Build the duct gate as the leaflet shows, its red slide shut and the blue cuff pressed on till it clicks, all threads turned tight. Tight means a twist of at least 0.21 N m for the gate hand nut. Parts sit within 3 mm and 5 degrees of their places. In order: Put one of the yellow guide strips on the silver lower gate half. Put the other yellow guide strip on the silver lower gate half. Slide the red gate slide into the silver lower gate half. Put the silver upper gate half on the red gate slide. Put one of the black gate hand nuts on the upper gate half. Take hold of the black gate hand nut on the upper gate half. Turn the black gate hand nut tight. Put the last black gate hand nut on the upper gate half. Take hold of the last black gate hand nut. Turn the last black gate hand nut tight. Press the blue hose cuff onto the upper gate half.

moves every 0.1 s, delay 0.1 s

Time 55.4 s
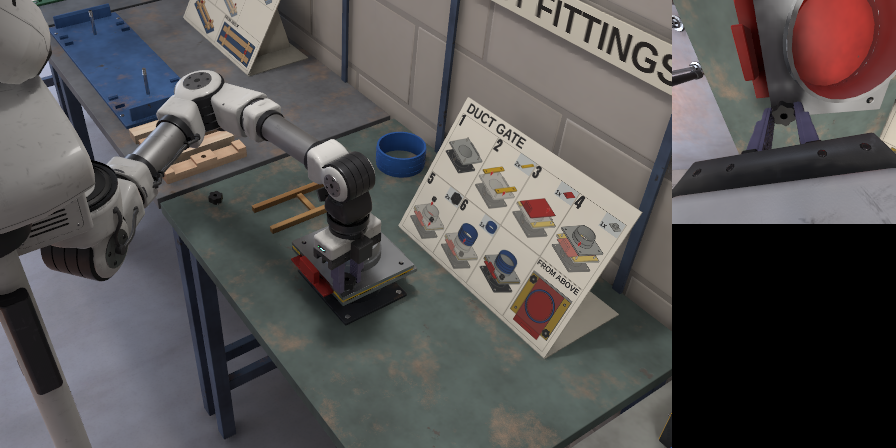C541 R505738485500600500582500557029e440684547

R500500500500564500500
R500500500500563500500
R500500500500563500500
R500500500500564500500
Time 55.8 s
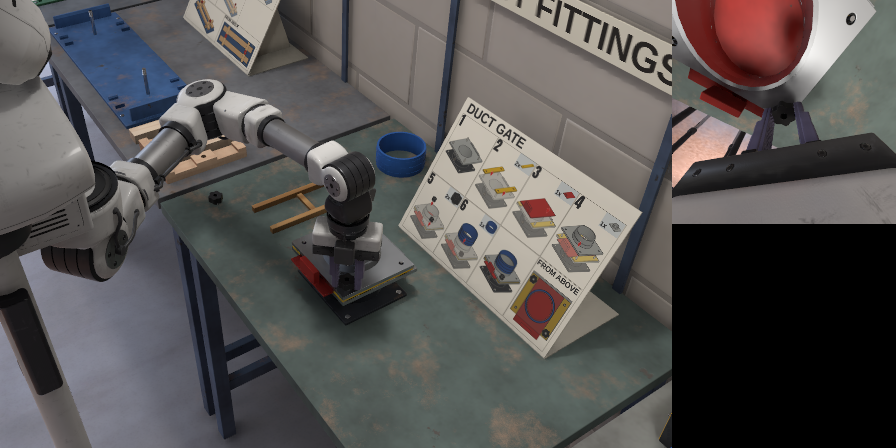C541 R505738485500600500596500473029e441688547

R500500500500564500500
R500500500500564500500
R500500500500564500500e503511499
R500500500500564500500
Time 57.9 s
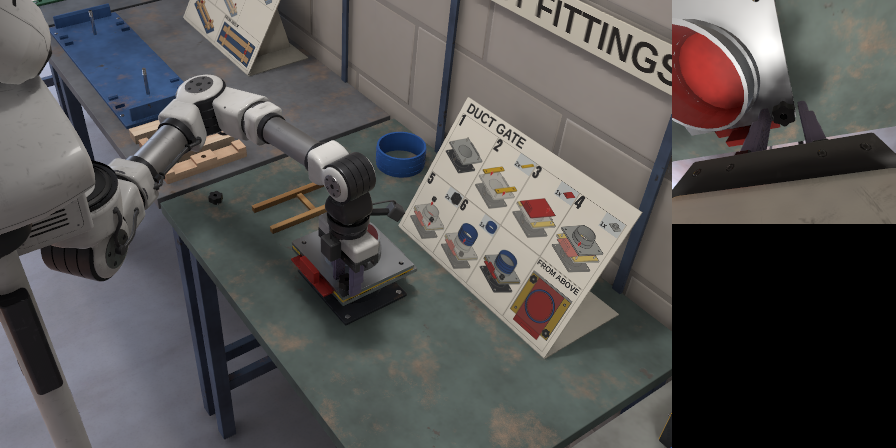C541 R505738485500600500556500417039e440686547

R500500501500437500500
R500500500500437500500
R500500500500437500500
R500500500500436500500
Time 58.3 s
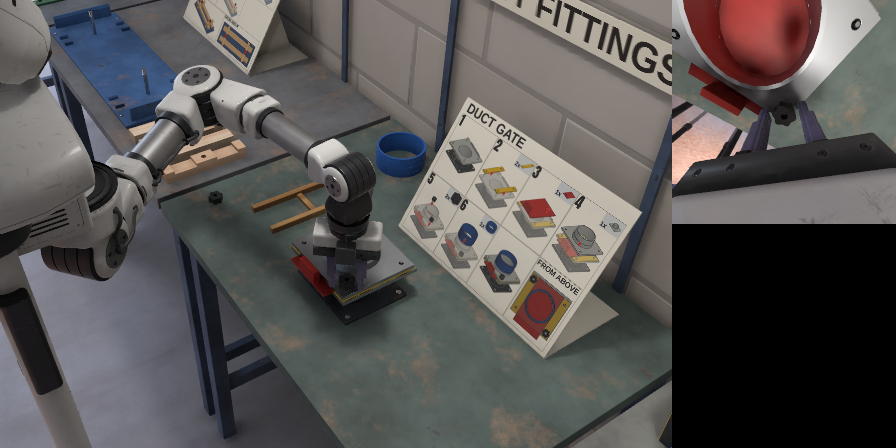C541 R505738485500600500600500500039e440681547

R500500500500436500500
R500500500500437500500e499494499
R500500500500437499500
R500500500500437499500e499493498
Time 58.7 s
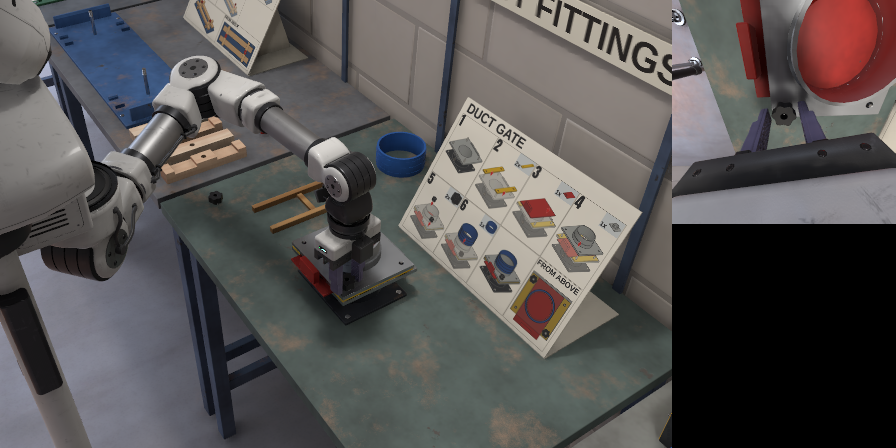C541 R505738485499600500564500577039e439676546

R500500500500437500500
R500500500500437500500
R500500500500436500500
R500499500500436500500
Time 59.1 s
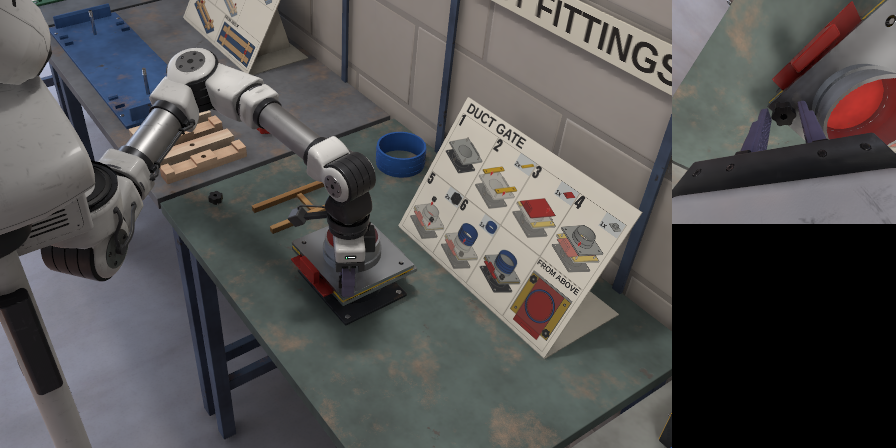C541 R505738485500600500483500598039e438672545

R500500500500437500500e499487496
R500500500500437500500e499493498
R500500500500437500500e501505501
R500500500500441500482e501506502
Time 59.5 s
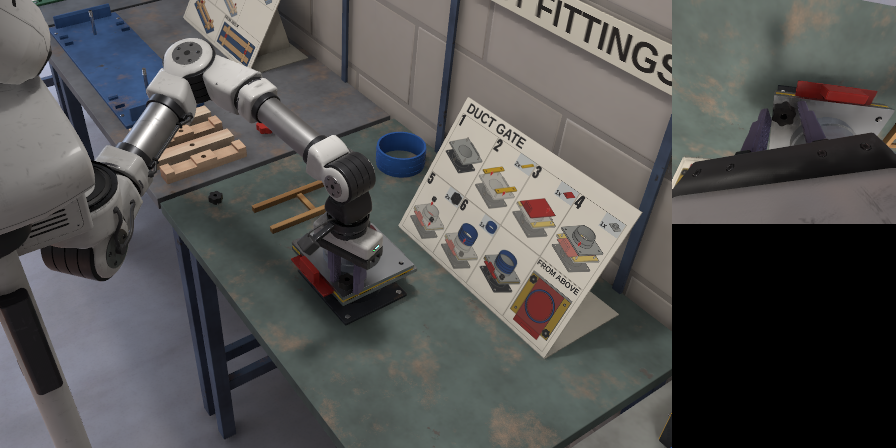C541 R505738485500600500413500550039e438666543

R500500500500461500500
R500500500500483500500
hold
hold
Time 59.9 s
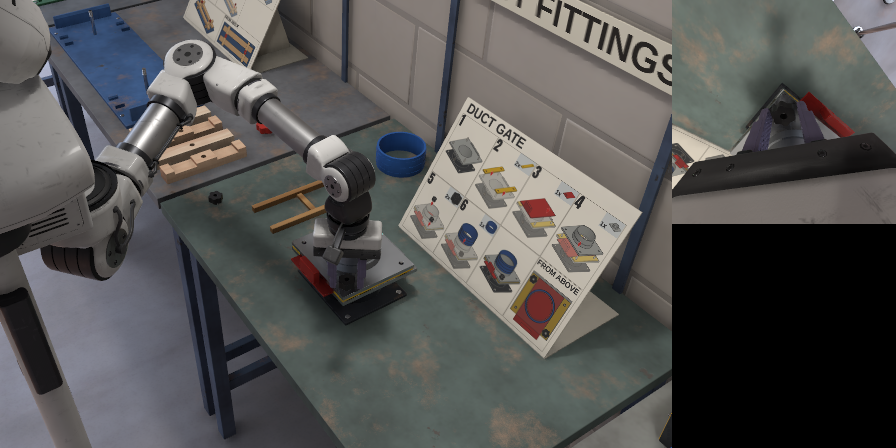C541 R505738485500600500400500506030e438667544

hold
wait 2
R500500500500524500500
R500500500500549500490
R500500500500563500500
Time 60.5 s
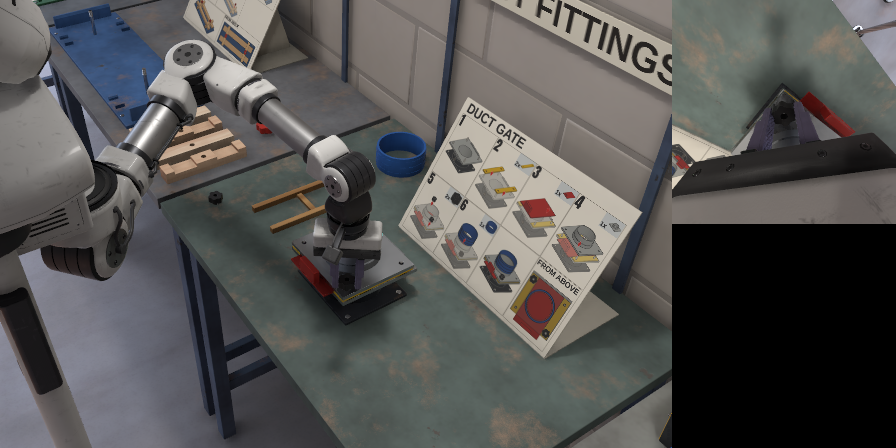C541 R505738485500600500400500508029e438668544

R500500500500563500500e503520504
R500500500500563500500
R500500500500563500500
R500500500500563500500
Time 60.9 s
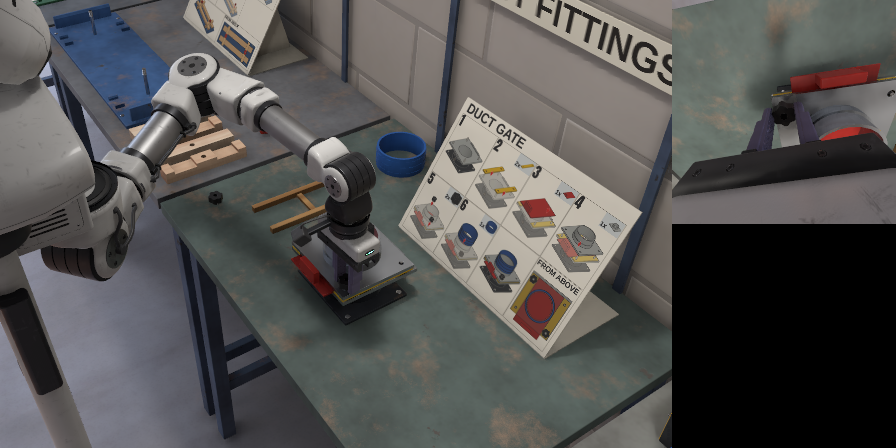C541 R505738485500600500448500585029e439675546

R500500500500563500500
R500500500500564500500
R500500500500564500500
R500500500500563500500
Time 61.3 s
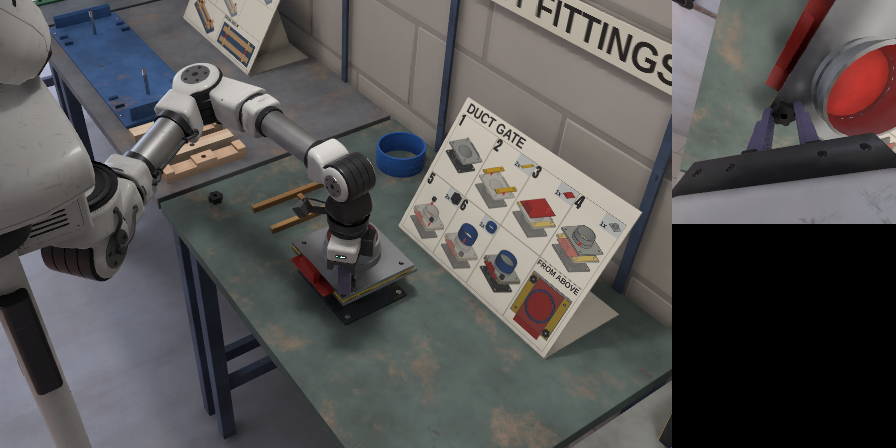C541 R505738485500600500532500595029e440680547

R500500500500563500500
R500500500500563500500
R500500500500564500500e502514501
R500500500500564500500
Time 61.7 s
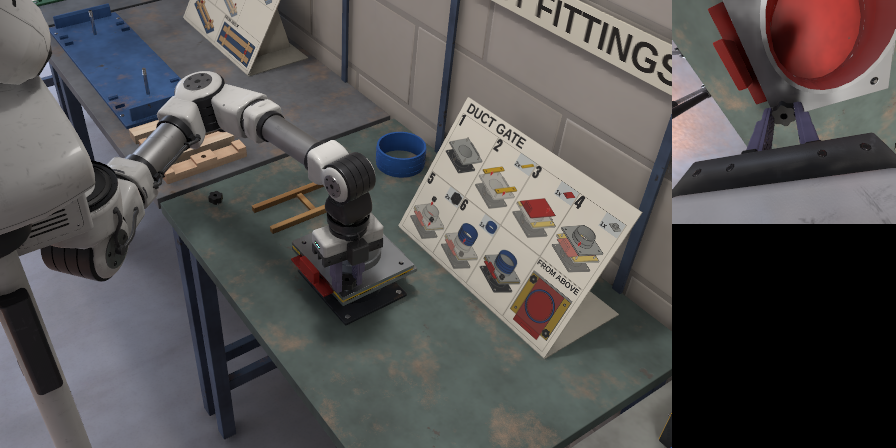C541 R505738485500600500589500546029e440684547

R500500500500563500500
R500500500500563500500
R500500500500563500500
R500500500500564500500
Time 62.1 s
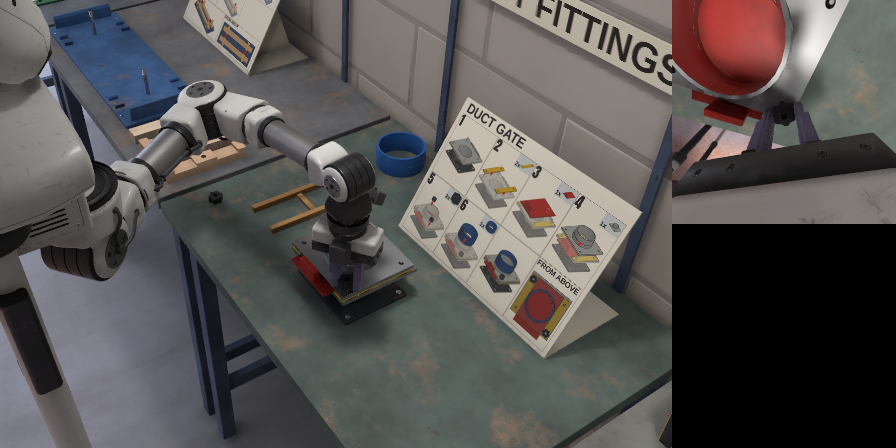C541 R505738485500600500588500452029e441689547

R500500500500564500500
R500500500500563500500
R500500500500563500500e501510500
R500500500500563500500
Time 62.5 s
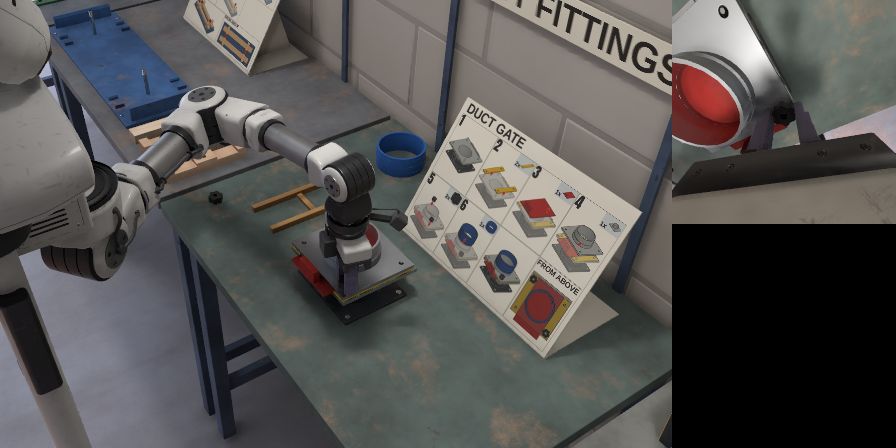C541 R505738485500600500520500402029e441691547

R500500500500560500511
R500500500500539500500
R500500500500517500500
hold
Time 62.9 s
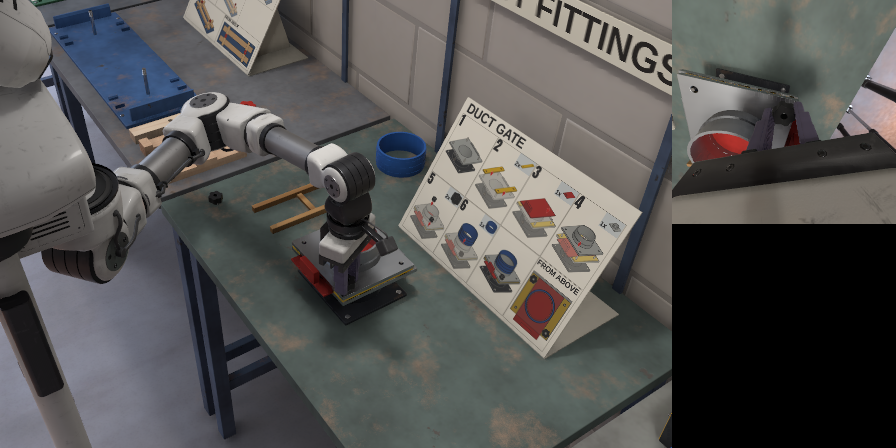C541 R505738485500600500447500415029e442695547

hold
hold
hold
hold
R500500500500476500500
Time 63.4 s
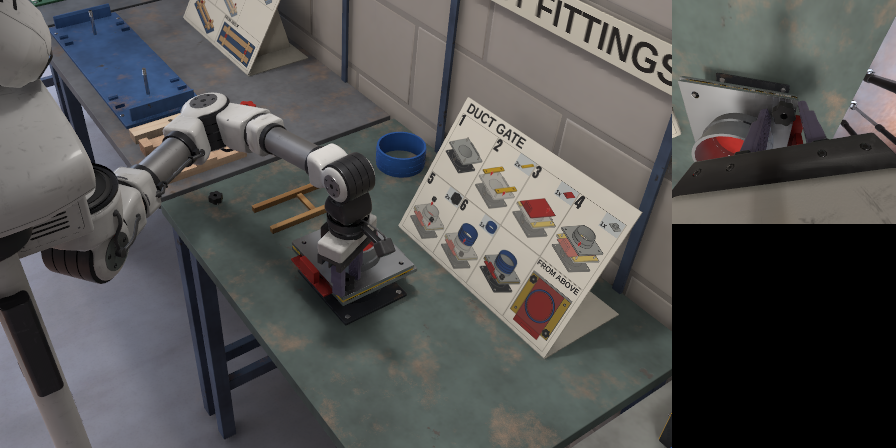C541 R505738485500600500444500417040e442695547

R500500500500451500500
R500500500500437500500
R500500500500437500500
R500500500500437500500
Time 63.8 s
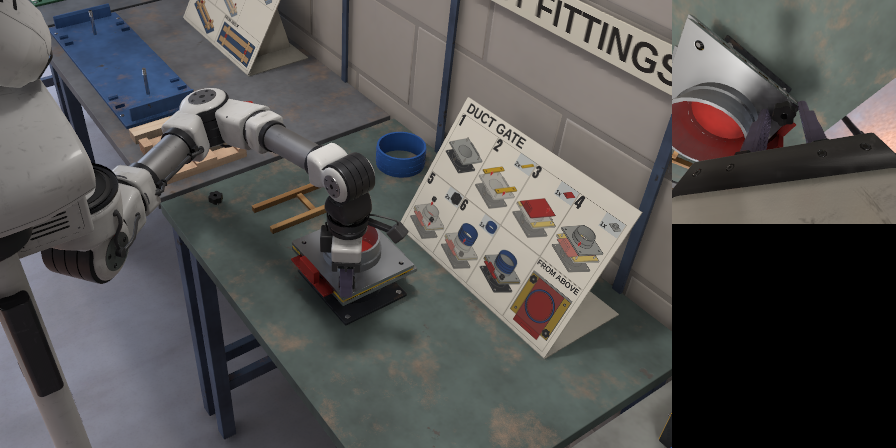C541 R505738485500600500505500400040e441692547

R500500500500437500500
R500500500500437500500e499494500
R500500500500436500500
R500500500500436500500
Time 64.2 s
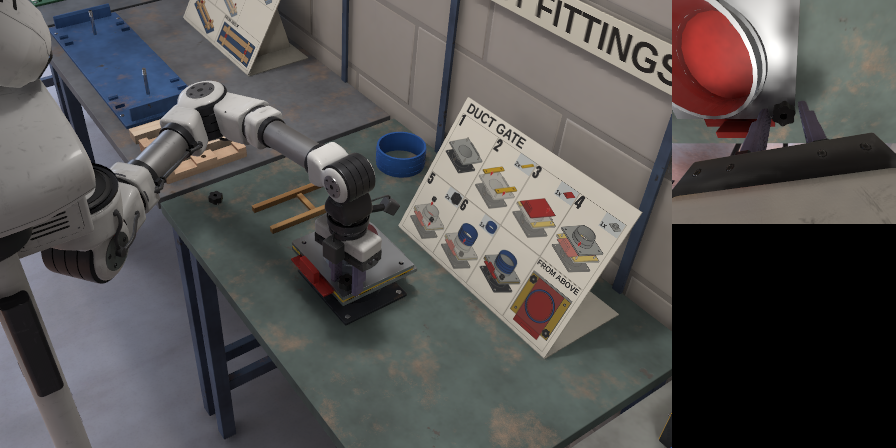C541 R505738485500600500579500439040e441689547

R500500500500437500500
R500500500500437500500
R500500500500437500500
R500500500500437499500
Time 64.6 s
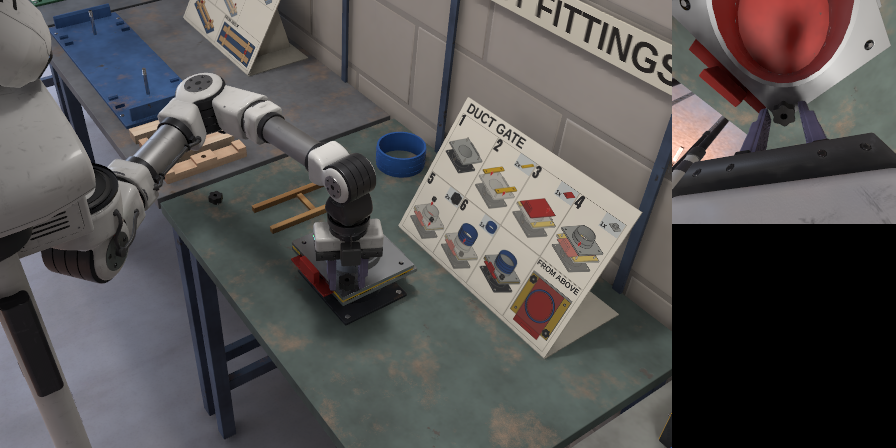C541 R505738485499600501598500522040e440685547

R500500500500437499500
R500499500500436500500e498490499
R500500500500436500500
R500500500500437500500
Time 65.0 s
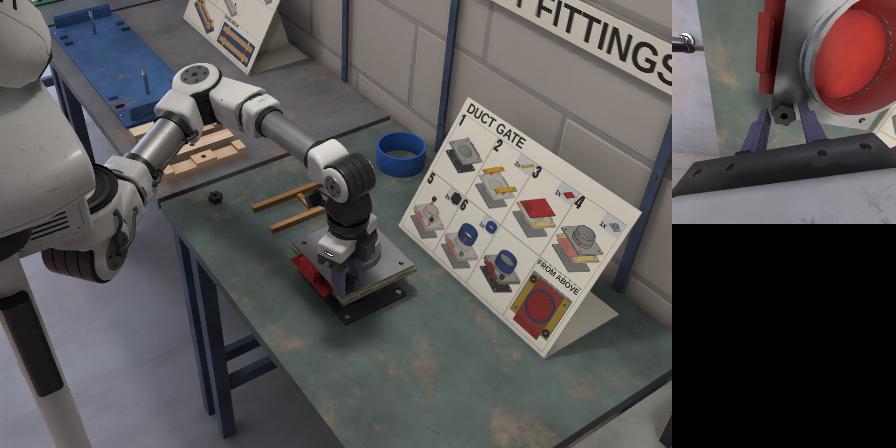C541 R505738485500600500546500589040e439679546

R500500500500437500500
R500500500500437500500
R500500500500437500500
R500500500500437500500e497485497
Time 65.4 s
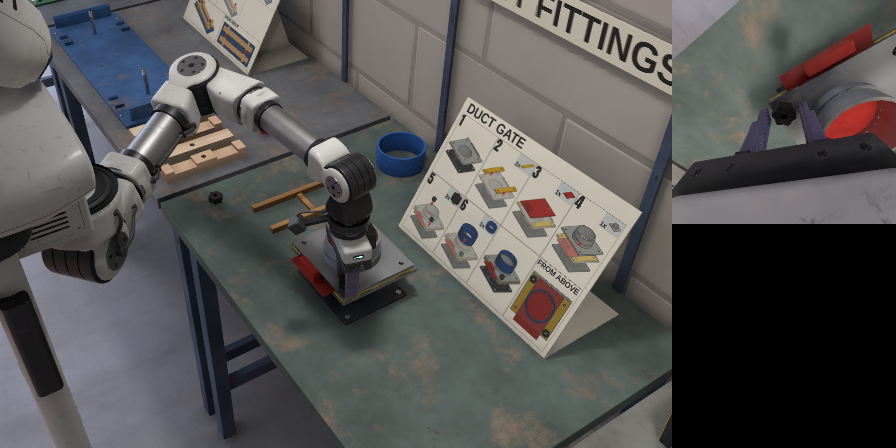C541 R505738485499600500462500592040e439674545

R500499500500436499500
R500500500500436500500e498486496
R500500500500441500481e500500500
R500500500500461500500
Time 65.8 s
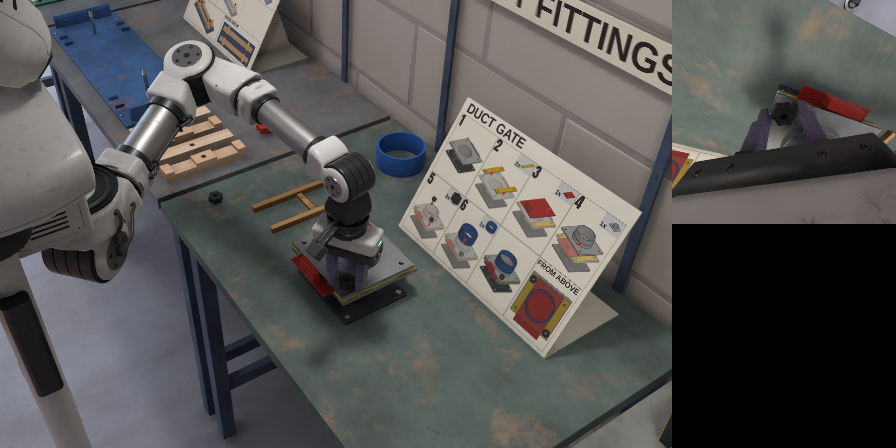C541 R505738485500600500404500530040e438667544

Re501507502
hold
hold
R500500500500500500500
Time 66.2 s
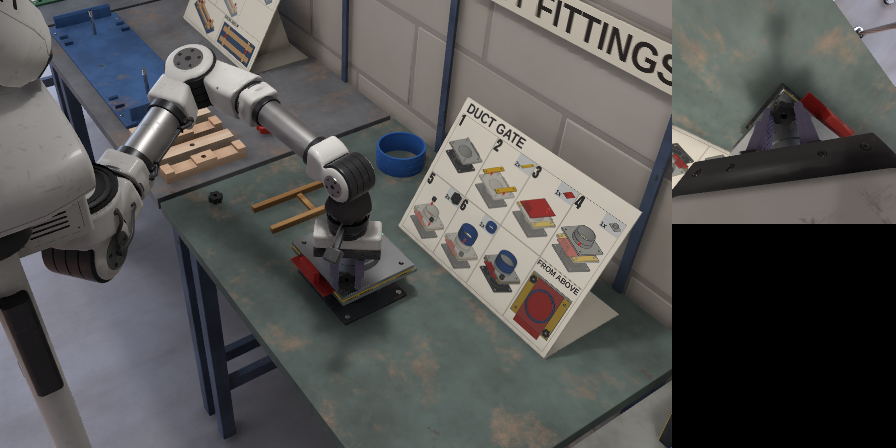C541 R505738485500600500400500506029e438670544

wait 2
R500500500500524500500
R500500500500549500500
R500500500500562500500
R500500499500563500500
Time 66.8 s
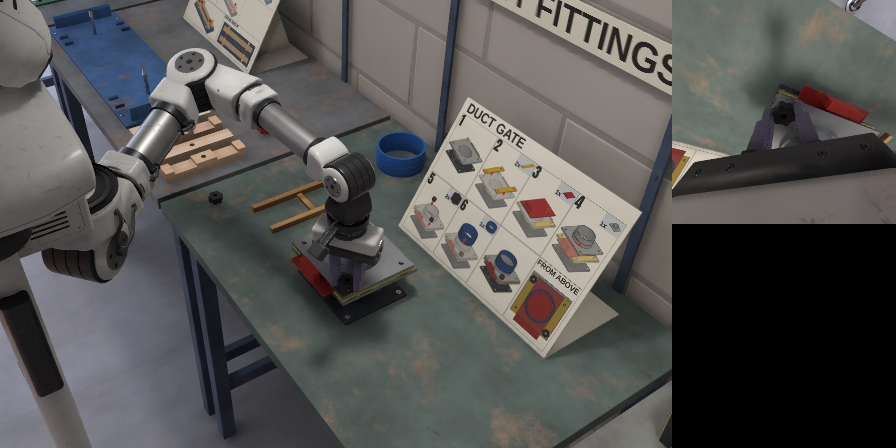C541 R505738485500600500411500546029e438672545

R500500500500563500500
R500500500500564500500e503518503
R500500500500563500500
R500500500500563500500
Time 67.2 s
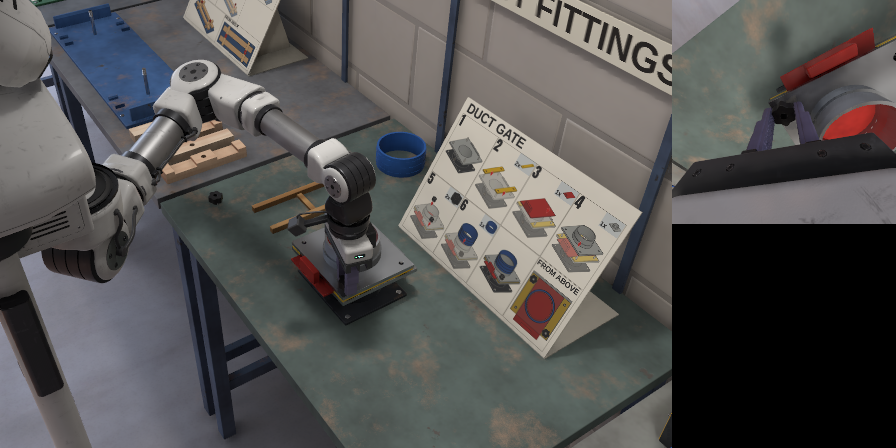C541 R505738485500600500478500598029e439678546

R500500500500563500500
R500500500500564500500
R500500500500564500500
R500500500500563500500
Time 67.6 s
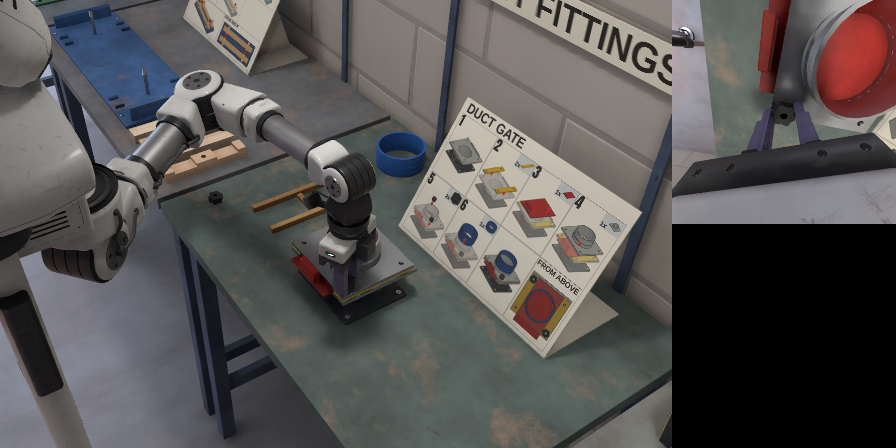C541 R505738485500600500561500579029e440683547

R500500500500563500500e502514501
R500500500500563500500
R500500500500564500500
R500500500500564500500
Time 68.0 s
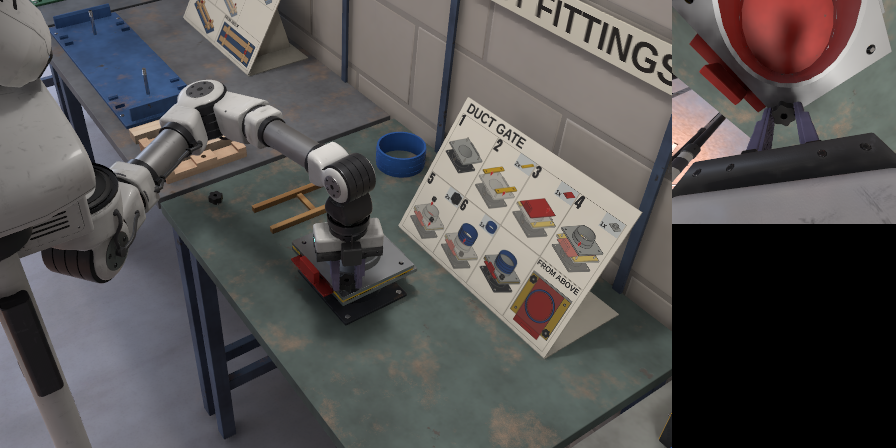C541 R505738485500600500599500516029e441688547

R500500500500563500500
R500500500500563500500
R500500500500563500500
R500500500500564500500
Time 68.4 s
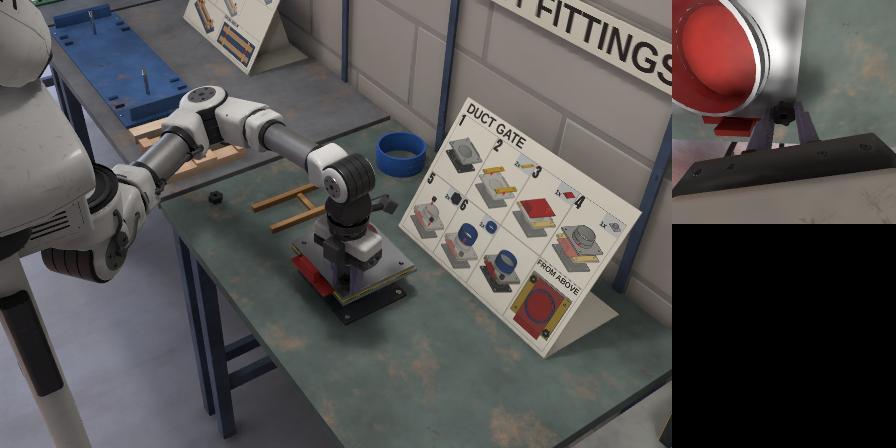C541 R505738485500600500568500427029e441691547

R500500500500564500500e500502500
R500500500500564500500e499494500
R500500500500563500500
R500500500500559500510
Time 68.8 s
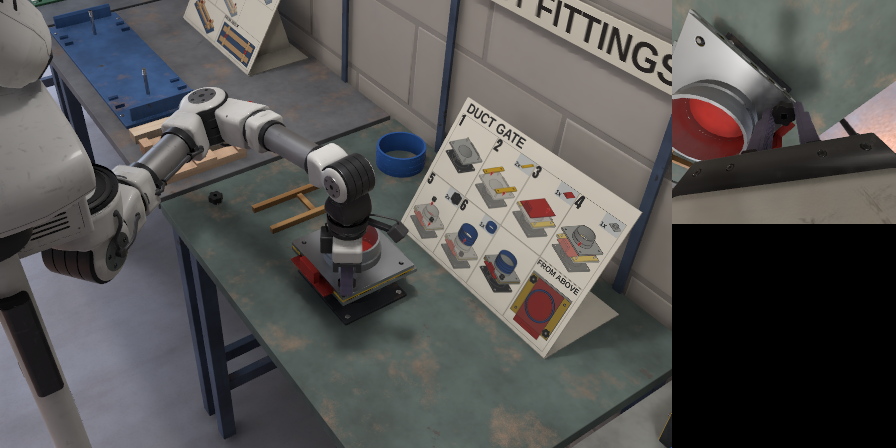C541 R505738485500600500487500401029e441692547

R500500500500539500500
R500500500500517500500
hold
hold
